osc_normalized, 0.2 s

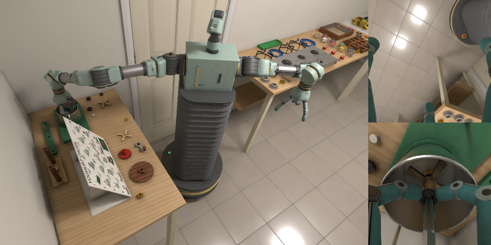R 132 -813 108, 0 0 -100, 53 -85 0, 21, tips 0 -20 131, 16 9 132, -16 8 132. L 241 440 286, 1 0 -100, 0 -100 0, 142, tips 0 82 147, 71 -41 147, -71 -41 147. Base. Camera 1122 -224 1113, -68 7 -73, 3 100 7

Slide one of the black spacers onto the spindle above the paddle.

[0.000, 0.000, 0.000, 0.000, 0.000, 0.000, 0.91, 0.000, -0.021, 0.009, 0.026, 0.015, 0.017, -0.026, 0.015, 0.019, 0.000, 0.000, 0.000, 0.000, 0.000, 0.000, -1.00, 0.000, 0.000, 0.000, 0.000, 0.000, 0.000, 0.000, 0.000, 0.000, 0.000, 0.000, 0.000]
